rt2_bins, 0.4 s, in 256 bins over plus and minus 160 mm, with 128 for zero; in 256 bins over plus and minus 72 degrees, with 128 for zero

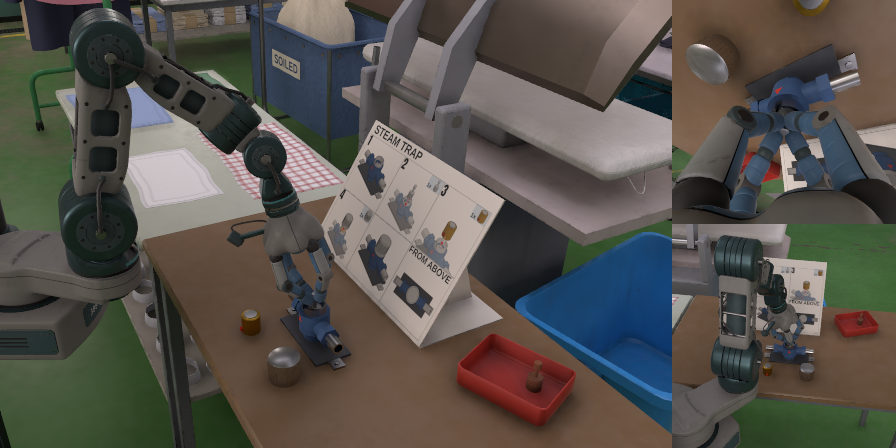R 558 -10 100, 31 -15 -94, 71 70 12, 8, tips 0 -12 157, 14 0 158, 0 15 157, -15 0 157. Base. Camera 565 -1011 799, 3 87 -49, 100 -2 2

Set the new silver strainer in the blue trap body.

0 128 128 125 128 128 128 255 128 128 128 128 128 128 128 128 128 128 128 128 128 128 128
